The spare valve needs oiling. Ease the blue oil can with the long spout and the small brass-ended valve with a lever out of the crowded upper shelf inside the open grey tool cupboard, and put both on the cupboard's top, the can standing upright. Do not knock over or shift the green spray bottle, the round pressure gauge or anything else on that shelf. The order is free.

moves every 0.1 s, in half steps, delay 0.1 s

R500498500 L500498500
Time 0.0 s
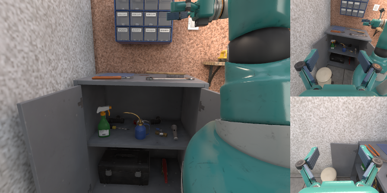C515 R518462379400507503503495600096e546411331 L485461261484511598598494517096e555415200

R500502500 L500502500
R500512500e500516500 L500512500e500516500
R500528500e498532500 L500528500e502532500
R500540500e500542502 L500540500e500542500
R500548500e506542508 L500548500e494542500
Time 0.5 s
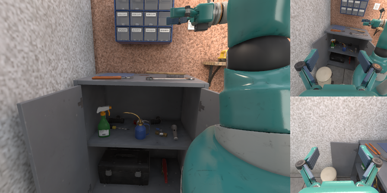C515 R518467379400507503503495600096e546415332 L485466261484511598598494517096e555419200

R502548500e506540508 L500548500e494542500
R502540500e502540502 L500540500e498540500
R500536500e500540498 L502536500e502540500
R500538500e500540500 L502538500e500540500
R500538500e500540500 L500538500e500540500
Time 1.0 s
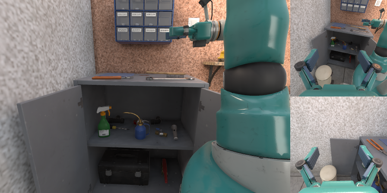C515 R518480379400507503503495600096e547426333 L485478261484511598598494517096e554430199

R500536500e500540498 L500536500e500540500
R500536500e500540498 L500536500e502540500
R500536500e498540498 L500536500e502540500
R500530500e496540494 L500530500e506540500
R500516500e494530492 L500516500e508530500
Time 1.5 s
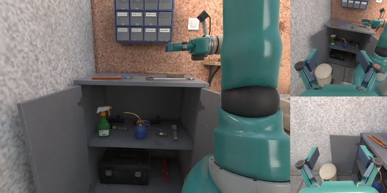C515 R518491379400507503503495600096e547437333 L485489261484511598598494517096e554441199

hold
hold
hold
hold
hold
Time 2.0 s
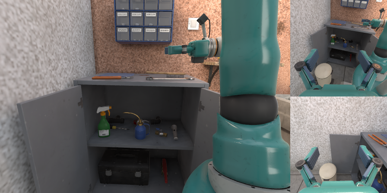C515 R518492379400507503503495600096e546441331 L485490261484511598598494517096e556445200

R497510514494502494500
R493524528487506487500
R490538536483510481500
R488550539479512477500
R484556541477512475500
